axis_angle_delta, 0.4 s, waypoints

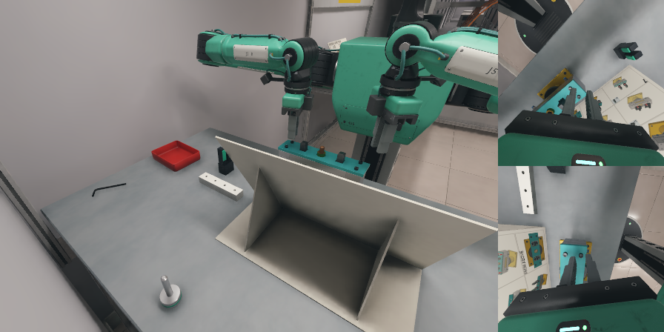R 417 -164 171, -1 0 -100, -97 -26 1, 19. L 426 62 205, 0 0 -100, 79 62 0, 19. Base. Camera 992 121 474, -66 -51 -55, -60 80 -2

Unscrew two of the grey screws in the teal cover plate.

right position: 0.0 0.0 0.0
left position: -0.7 -3.0 -2.7; rotation: -0.01 -0.02 -1.00 17.7
base: 0.0 0.0 0.0
